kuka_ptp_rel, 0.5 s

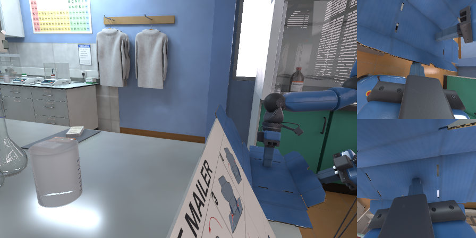R joints -20 8 78 11 -82 20, 459 -30 815, 1 21 -98, -2 -98 -21, 0. L joints -35 -31 102 -13 -23 54, 330 63 825, 66 -35 -67, -1 -89 46, 0. Torso joints 779. Base. Camera 609 737 1167, 24 -93 -26, -97 -25 3

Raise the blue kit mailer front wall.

R: PTP_REL {A1 -0.12, A2 0.33, A3 -0.49, A4 -0.03, A5 -0.14, A6 0.24}
R: GRIP(0.1)
L: PTP_REL {A1 0.23, A2 4.55, A3 1.86, A4 -5.97, A5 -9.13, A6 -0.11}
